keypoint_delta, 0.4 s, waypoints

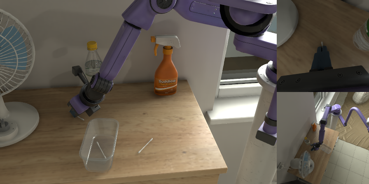R -204 606 757, -49 78 40, 63 0 78, 1. Camera 624, 0 57 82, 100 0 0

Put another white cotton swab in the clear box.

R521445505493511437474511436
